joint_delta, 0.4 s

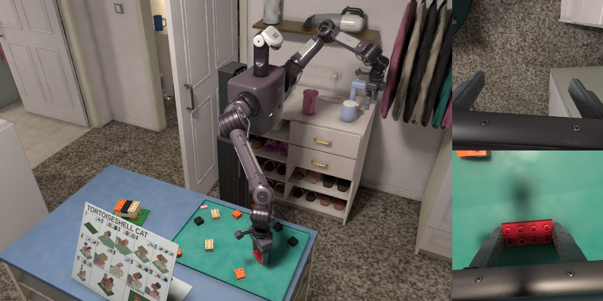R joints -47 125 -10 78 -31 35 52, 403 -592 858, 0 0 -100, -85 53 0, 63. L joints -29 147 32 90 -78 47 126, 491 322 1138, 0 0 -100, 0 100 0, 110. Torso joints 709. Base. Camera 883 -1458 2036, -48 67 -57, 82 57 -3

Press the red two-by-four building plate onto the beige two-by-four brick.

R558496450533501491499490 L501499500501500500500500 B500500500
